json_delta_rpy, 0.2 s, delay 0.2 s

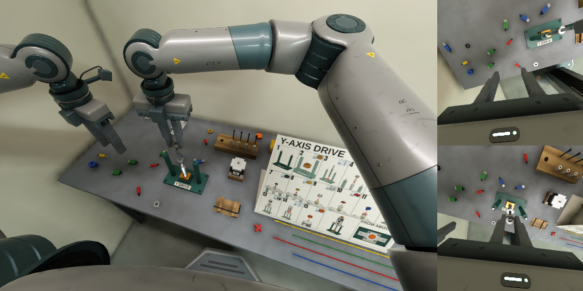R 438 198 1013, -1 0 -100, 0 -100 0, 22. L 404 391 1007, 0 0 -100, -31 -95 0, 60. Base. Head 9 50. Camera 131 15 1399, 63 10 -77, 15 -99 0

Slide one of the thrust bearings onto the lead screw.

{"right": {"position": {"x": -1.8, "y": 0.6, "z": -8.1}, "grip": 0.00}}
